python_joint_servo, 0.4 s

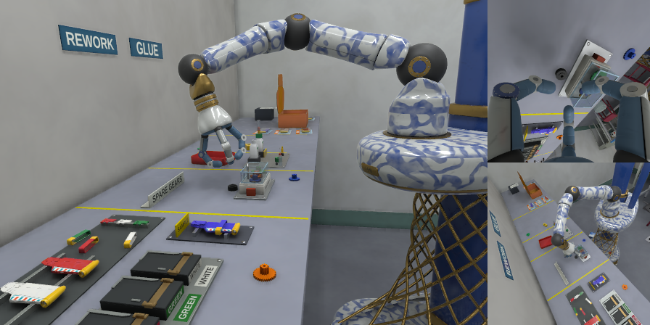R joints 49 68 61 75 -43 83 -132, 534 -113 69, -27 22 -94, -76 55 34, 44, tips 0 -30 133, 26 15 133, -26 15 132. Torso joints 526. Base. Camera 746 699 282, -28 -93 -25, -95 30 -4
arm.servo_j([0.853, 1.184, 1.068, 1.316, -0.755, 1.443, -2.308])
arm.gripper.move(0.044)
arm.move_thumb(0.000, -0.030, 0.133)
arm.move_index(0.026, 0.015, 0.133)
arm.move_middle(-0.026, 0.015, 0.132)
torso.move(0.526)
base.move(0.000, 0.000, 0.000)

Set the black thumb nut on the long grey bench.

arm.servo_j([0.807, 1.277, 1.023, 1.174, -0.721, 1.490, -2.297])
arm.move_index(0.026, 0.015, 0.132)
